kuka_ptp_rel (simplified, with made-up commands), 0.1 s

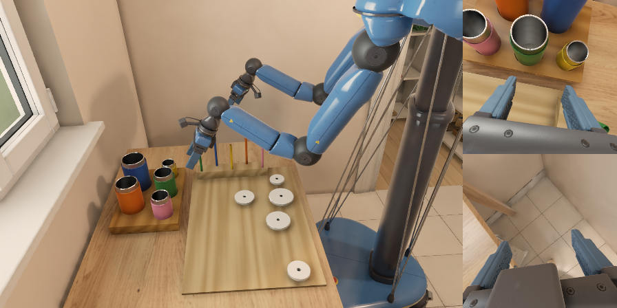R joints 0 21 93 0 -85 8, 659 -215 884, 49 0 -87, -12 -99 -6, 94. L joints 3 18 101 -10 -91 -161, 627 286 907, 46 20 -86, 42 -91 1, 70. Torso joints 644. Base. Camera 95 1162 1587, 33 -77 -55, -93 -36 -5

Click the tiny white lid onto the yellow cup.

R: PTP_REL {A1 -0.03, A2 -0.03, A3 0.08, A4 -0.03, A5 -0.04, A6 0.02}
L: PTP_REL {A1 -0.11, A2 -3.76, A3 4.33, A4 0.78, A5 -0.75, A6 -0.67}
